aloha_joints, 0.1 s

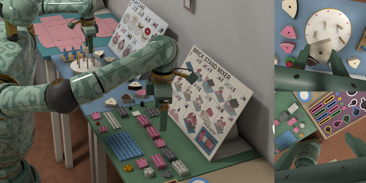R joints 135 41 -103 61 -125 137 149, 603 -355 339, 0 0 -100, 0 -100 0, 110. L joints 110 102 -90 114 129 -115 65, 364 521 143, 1 -1 -100, -26 97 -1, 45. Torso joints 196. Base. Camera 461 -1454 1081, 6 86 -51, 100 -6 1
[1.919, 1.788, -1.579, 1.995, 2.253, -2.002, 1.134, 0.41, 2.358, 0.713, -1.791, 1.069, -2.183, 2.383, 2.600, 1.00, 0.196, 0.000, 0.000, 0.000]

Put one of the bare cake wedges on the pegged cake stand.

[1.927, 1.877, -1.595, 1.925, 2.239, -2.008, 0.986, 0.37, 2.362, 0.712, -1.793, 1.067, -2.184, 2.386, 2.597, 1.00, 0.195, 0.000, 0.000, 0.000]
